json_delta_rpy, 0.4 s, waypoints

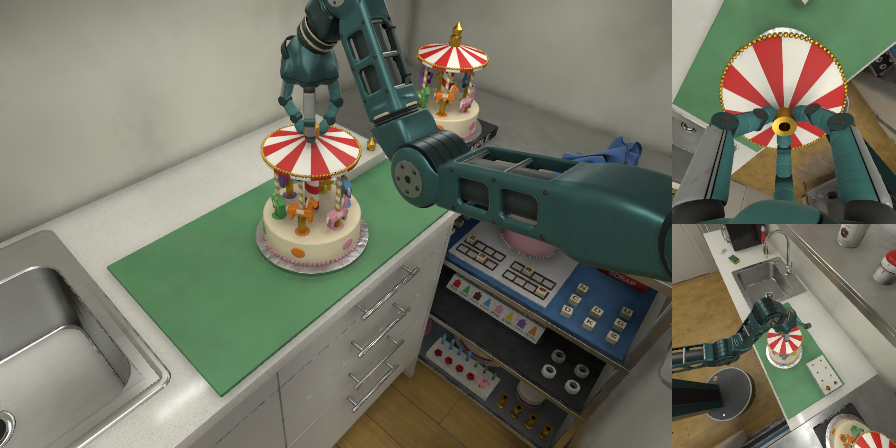R 654 -55 264, 0 0 -100, -96 -26 0, 22, tips 0 -19 152, 17 10 152, -17 10 152. Base. Camera 139 409 654, 52 -54 -66, -71 -71 2

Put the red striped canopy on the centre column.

{"arm": {"position": {"x": 0.2, "y": 0.8, "z": -9.6}, "rotation": {"roll": -0.4, "pitch": 0.5, "yaw": -0.4}, "grip": 0.05, "thumb": {"thumb_x": 0.0, "thumb_y": 7.6, "thumb_z": -3.0}, "index": {"index_x": -10.9, "index_y": -6.0, "index_z": -5.0}, "middle": {"middle_x": 10.8, "middle_y": -5.9, "middle_z": -4.9}}}
